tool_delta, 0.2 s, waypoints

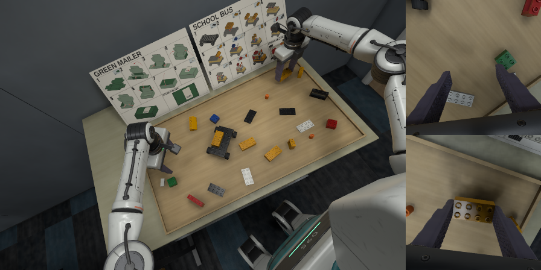R 231 762 607, 0 100 0, 83 0 56, 62. L -249 717 220, 0 100 0, -17 0 -99, 73. Base. Camera 811, -16 90 40, 98 17 0

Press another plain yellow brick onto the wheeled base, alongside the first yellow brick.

R500500477500500500490 L500500500500500500500 B500500500
